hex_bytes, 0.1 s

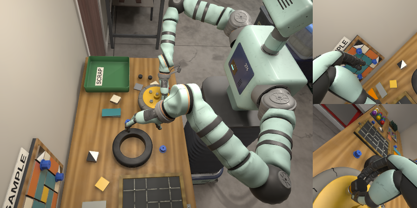R 118 890 647, 1 100 0, -6 0 -100, 21, tips 13 23 104, 20 57 106, 6 57 105. L 13 588 304, 1 100 0, 100 -1 7, 81, tips 13 10 103, 20 -89 104, 5 -89 105. Base. Camera 1898, 7 83 56, 100 -9 0

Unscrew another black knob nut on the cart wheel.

8008008008017FE6B3EB68008008008008008008008008007FD8067FE800800800000800800800800800800800800800800800800
